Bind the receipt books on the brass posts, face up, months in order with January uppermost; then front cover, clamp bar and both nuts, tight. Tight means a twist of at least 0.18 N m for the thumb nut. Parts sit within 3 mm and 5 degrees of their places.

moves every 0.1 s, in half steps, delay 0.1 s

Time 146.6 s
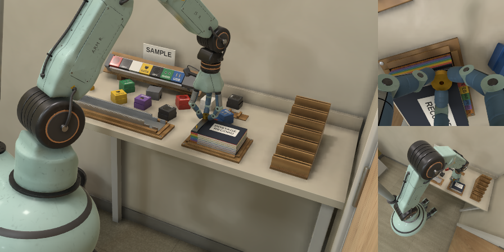C530 R524656545500600500598500522019t500483646i516508646m485510646e470544500

R500498500502620499500
R500500500500620500500
R500500500500618500500
R500500500500620500500
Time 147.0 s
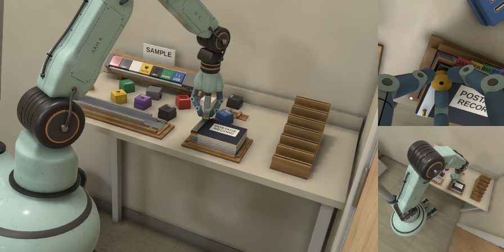C530 R524656545500600500578500437019t500483646i515508646m485510646e470544500

R500500500500620500500i484495492m513490492
R500500500500620500500
R500500500502618499500
R500500500502620499500
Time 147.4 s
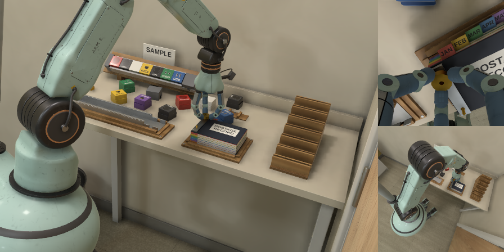C530 R525656545500600500500500400019t500483646i515509646m484510646e470544500

R500500500500612500500
R498500501500570500500
R498498501500526500500
hold
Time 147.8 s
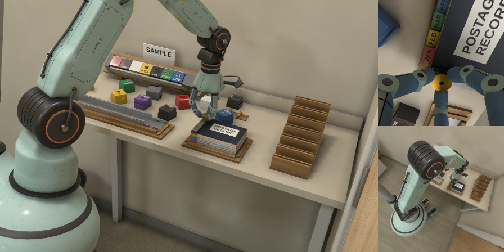C530 R525656545500600500439500421019t500483646i515509646m484509646e470544500

hold
Rt500508496i488496494m510492494
Rt500503499i496499498m503497498
Rt500499500i501501500m499501500
Rt500498500i501501500m498501500
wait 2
R500500500500492500500t500497500i503502500m498501500
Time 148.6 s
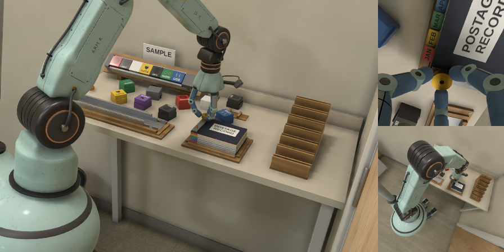C530 R525656545500600500439500421024t500480646i518510647m482511646e470544500

R500500500500450500500
R500500500500406500500
R500500500500384500500t500498500m498501500
R497500499500378500500t500498500
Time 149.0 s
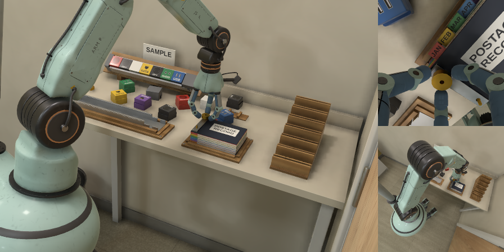C530 R525656545500600500481500402030t500478647i520512647m481511646e470544499

R497500499500378500500
R500500500500380500500
R500500500500380500500
R500500500500378500500
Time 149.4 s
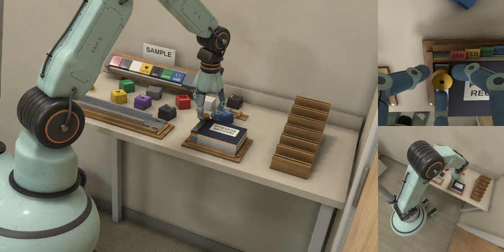C530 R524656545500600500566500425032t500476647i521512647m479512646e470544499

R499500498499380498500
R501500497499380498500
R500500500498382501500
R500500500498382501500
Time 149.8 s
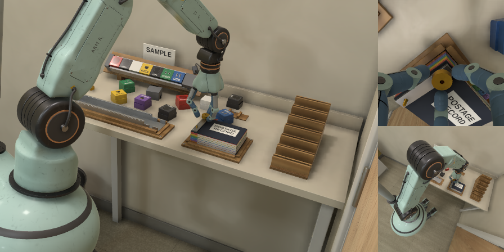C530 R524656545500600500600500505032t500476647i521512647m479512646e470544499

R502500499500380500500
R502500499500380500500
R500500500500382500500
R500500500500380500500
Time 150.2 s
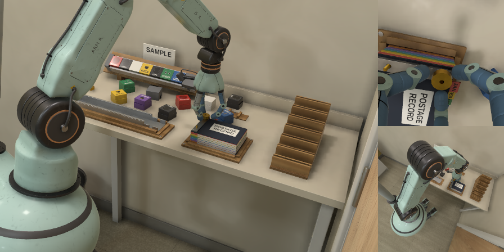C530 R524656545500600500559500581032t500476647i521512647m479512646e470544499

R502500499499380498500
R502500499499380498500
R500500500498380501500
R501500502498378501500
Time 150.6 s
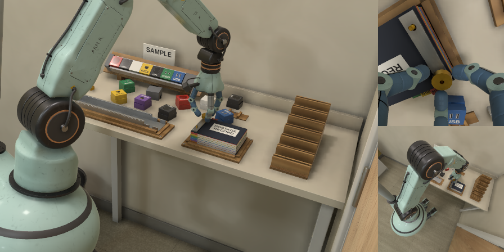C530 R525656544500600500473500596032t500476647i521512647m479512646e470544499

R501500502500382500500
R500500500500380500500
R500500500499380498500
R501500502499378498500i499500500
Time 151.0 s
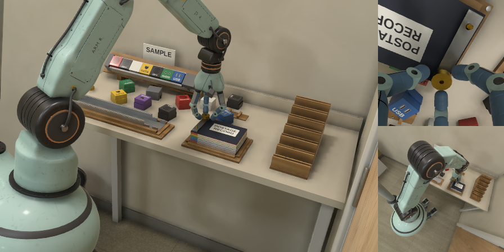C530 R525656545500600500408500540032t500476647i521512647m479512646e470544499

R500500500500378500500t500504499i495497498m504498499
R500502500500390500500t500505500i496498500m503498501
R500502500500430500500i496498500
R498500501500474500500t500504501i497498501m503498501
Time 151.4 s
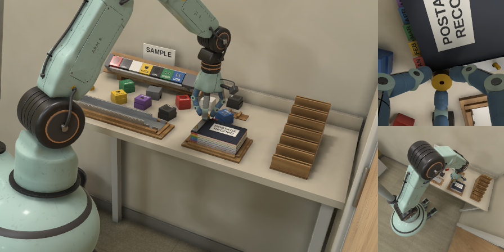C530 R525656545500600500409500459025t500480646i517510646m482511646e470544499

Rt500504500i501500500m505497500
Rt500505500i501500500m505497500
Rt500504498i494496497m505497497
Rt500507497i488493495m509495495
Rt500508496i487493494m511494494
R500500500500508500500t500508496
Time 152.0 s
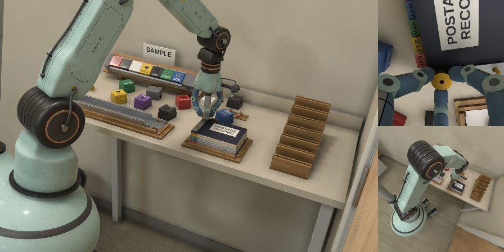C530 R525656545500600500411500454021t500483647i516509647m484509647e470544499

R500500500500550500500
R502500499500594500500
R501500497500614500500t500508496m511494494
R499500498500620500500t500509495i486493493m513493493
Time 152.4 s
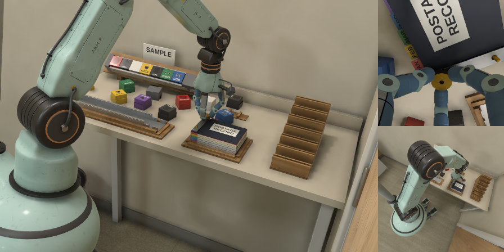C530 R525656545500600500401500489020t500483646i516509646m484509647e470544499

R499500498500622500500t500510495i485492492m514492492
R499500498500622500500t500511495i484492492m515492492
R499498498500620500500
R499498498500620500500
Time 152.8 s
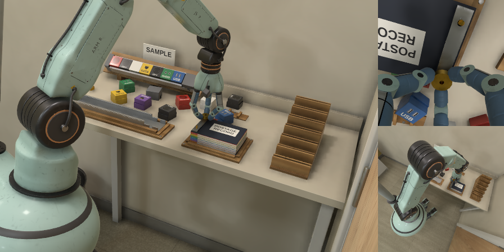C530 R525657545500600500429500571019t500483646i516509646m484509646e470544500

R500500500502620499500
R498500501502620499500
R498498501501618502500
R498500501501620502500
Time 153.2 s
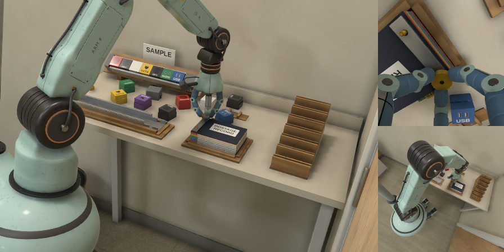C530 R525657545501600500512500599019t500483646i516509646m485509646e470544499

R498500501500620500500
R498498501500620500500
R498500501502620499500
R499500503502622499500
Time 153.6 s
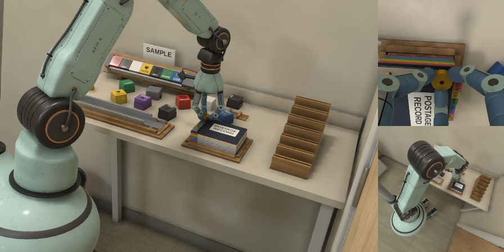C530 R524657545500600500584501554019t500483646i516509646m484509646e470544500

R499498503500620500500
R501500502500620500500
R501500502500620500500
R501498502500618500500
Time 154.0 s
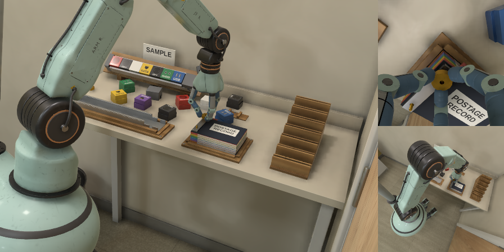C530 R524657545500600500594500466019t500483646i516509646m485509646e470544500

R501500502502618499500
R500500500502622499500
R500498500500620500500
R502500499500618500500
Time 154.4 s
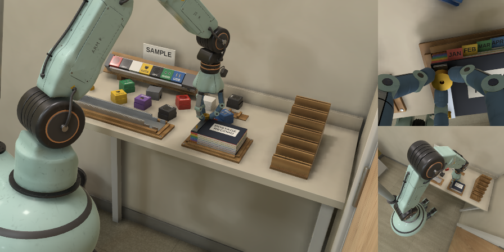C530 R524657545500600500532500405019t500483646i516509646m485509646e470544500

R502500499500620500500
R502498499500614500500
R502500499500572500500
hold
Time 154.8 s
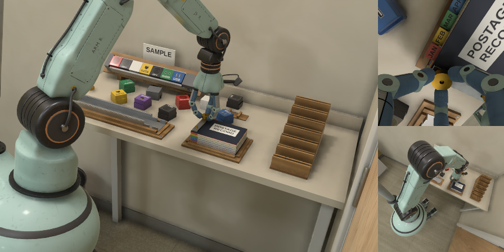C530 R525657545500600500448500414019t500483646i516509646m485509646e470544500

R500498500500504500500t501509496i485494493m512494494
Rt501507497i488495494m510495495
Rt501507497
Rt501507497
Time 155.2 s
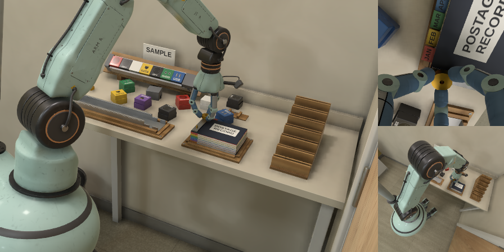C530 R525657545500600500439500421020t500483646i516509646m484509647e470544500

Rt501507497
Rt500504498i494497497m505497497
Rt500500499i499500500m500499500
Rt500498500i502501500m498501500
Rt500498500
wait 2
R499500498500474500500t500496500i503502500m497502500
R499500498500428500500t500495500
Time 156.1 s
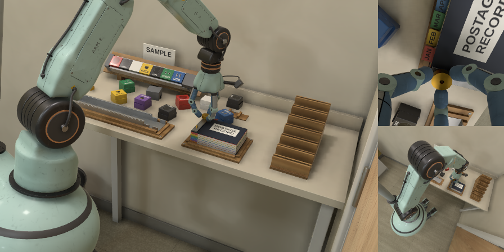C530 R525656545500600500441500419025t500480646i518510647m482510647e470544500

R499500498500398500500
R498500501500386500500m498501500
R498500501500384500500
R500500500500386500500
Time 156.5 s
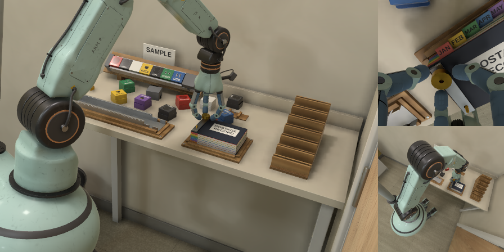C530 R524656545500600500512500401033t500475646i521512647m479512647e470544499

R499500498500384500500
R499500498500384500500
R500500500500386500500
R500500500500384500500
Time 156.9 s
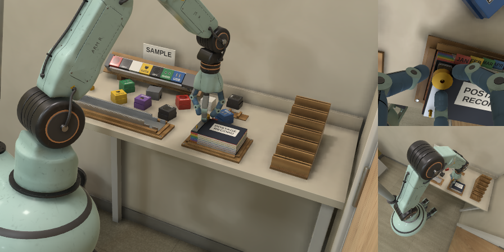C530 R524656545500600500584500445033t500475646i521512647m479513647e470544499

R500500500498386501500
R500500500498386501500
R500500500500386500500
R499500498500386500500
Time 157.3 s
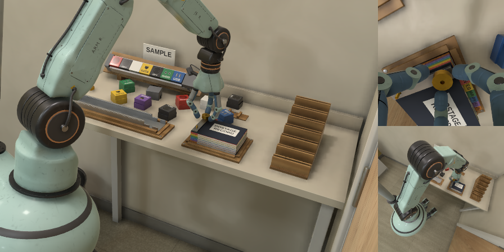C530 R524656545499600500596501528033t500475646i521512647m479513647e470544499

R501500497500384500500
R502500499500384500500
R502500499500384500500
R500500500499384498500
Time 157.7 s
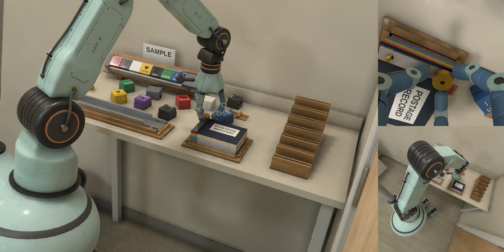C530 R524656544500600500541500591033t500475646i521512647m479513647e470544499

R500500500499384498500
R500500500500384500500
R503500501498386501500
R503500501498384501500
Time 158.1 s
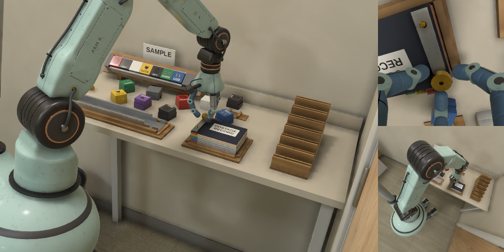C530 R525656544500600500457500590033t500475646i521512647m479513647e470544499

R500500500500384500500
R500500500500384500500
R500500500500386500500t500502500i497498499m503498499
R499502503500386500500t500507498i490495496m509494496
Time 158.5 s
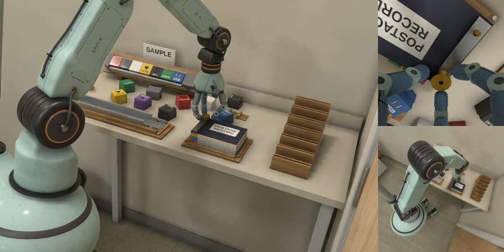C530 R525656545500600500403500526033t500475646i521512647m479513647e470544499

R500502500499410498500t500504500i496498500m504497500
R500500500499456498500t500503501i498499501m502499501
Rt500502501i504502501m497503501
Rt500504500m498502500
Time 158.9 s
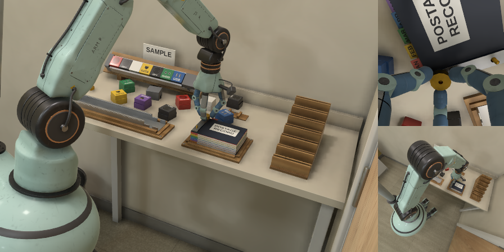C530 R525656545500600500403500475024t500480647i517510646m482510647e470544500

Rt500501500i499499500m502499500
Rt500506497i490494496m510494496
Rt500512494i483490492m518490492
Rt500515492i481489489m520489488
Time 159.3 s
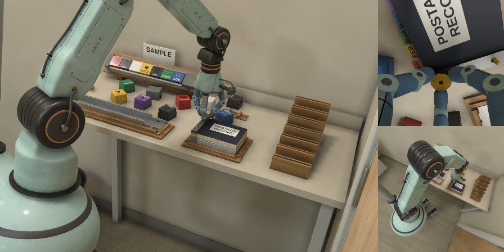C530 R525657545501600500403500475021t500482646i516509646m483510646e470544499

R500500500501524502500t500510495i488493494m513492493
R500500500501570502500
R499500498500602500500
R499500498500610500500t500511495i487493493m513491493
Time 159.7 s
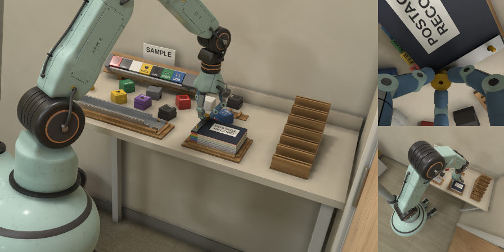C530 R525657545500600500400500508020t500483646i515509645m484509646e470544500

R499500498500614500500t500512494i485491492m515490492
R499500498500612500500t500514493i483490490m517489490
R499500498500612500500i482490490m518488489
R499500498500612500500t500514493
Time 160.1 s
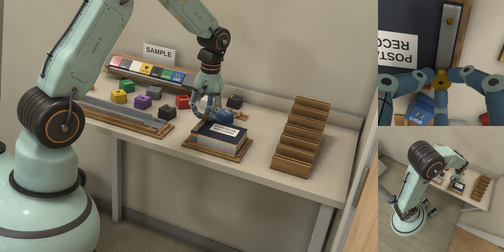C530 R525657545500600500440500580019t500483646i515509645m484509646e470544500

R499500498500614500500
R499500498500614500500
R499500498502612499500
R498500501502612499500
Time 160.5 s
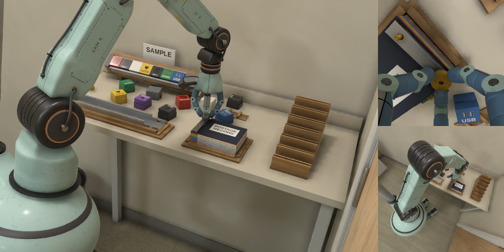C530 R524657544500600500520500598019t500483646i515509645m484509646e470544500

R498500501500614500500
R498500501501614502500
R498500501501614502500
R498500501500612500500
